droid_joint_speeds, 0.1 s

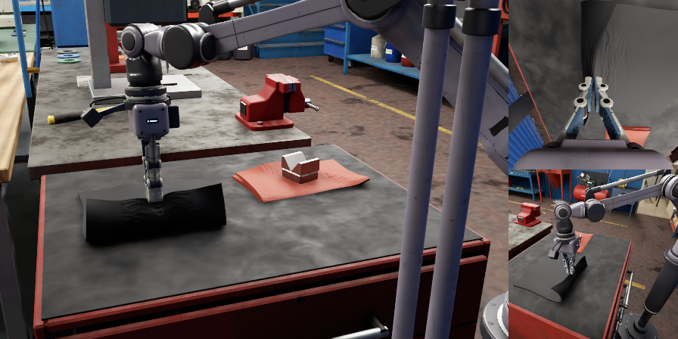R joints -36 50 106 3 94 -55, 478 362 74, -9 0 -100, 100 2 -9, 2. Camera -351 478 411, 89 -31 -34, -33 -94 0

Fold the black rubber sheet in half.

[0.16, 0.64, -0.62, 0.04, 0.07, -0.60, 1.00]
